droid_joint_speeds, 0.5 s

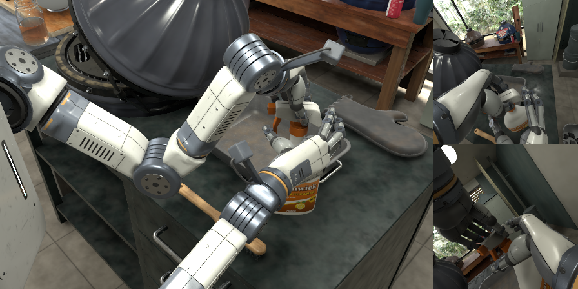R joints 41 -6 -49 72 -136 7 -122, 521 242 310, 4 100 -8, 96 -1 28, 96, tips 15 -12 123, 21 105 124, 3 106 125, -12 102 122, -27 96 106. L joints 50 -5 -6 101 -49 -115 59, 527 251 333, 39 8 -92, -15 -98 -15, 18, tips 15 -26 125, 21 -60 125, 5 -58 125, -12 -55 122, -27 -54 109. Torso joints 691. Camera 383 -371 781, -1 76 -65, 100 1 0

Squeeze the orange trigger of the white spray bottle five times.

[0.00, 0.00, 0.00, 0.00, 0.00, 0.00, 0.00, 0.22, 0.000, 0.030, 0.004, 0.000, -0.029, 0.002, 0.001, -0.026, 0.001, 0.000, -0.024, 0.000, 0.000, -0.018, 0.008, 0.00, 0.00, 0.00, 0.00, 0.00, 0.00, 0.00, 0.97, 0.000, 0.000, 0.000, 0.000, 0.000, 0.000, 0.000, 0.000, 0.000, 0.000, 0.000, 0.000, 0.000, 0.000, 0.000, 0.000]
